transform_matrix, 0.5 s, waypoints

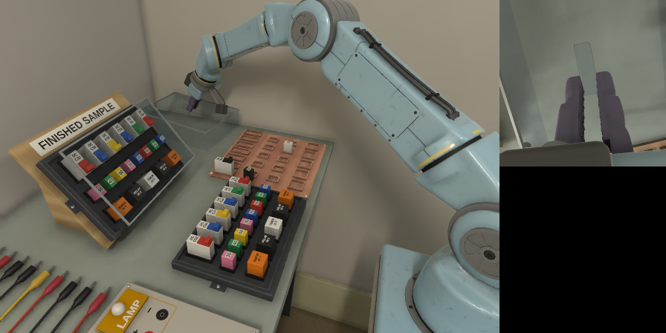R 741 -352 950, 50 -7 -87, -14 -99 0, 11. Base. Camera 265 403 1351, 30 -77 -57, -93 -37 1
matrix: 0.857 -0.140 0.495 0.741 -0.122 -0.990 -0.070 -0.352 0.500 0.000 -0.866 0.950; gripper: 0.011
base: 0.000 0.000 0.000

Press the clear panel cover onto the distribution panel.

matrix: 0.697 -0.596 0.398 0.580 -0.519 -0.803 -0.294 -0.247 0.495 -0.001 -0.869 1.012; gripper: 0.007
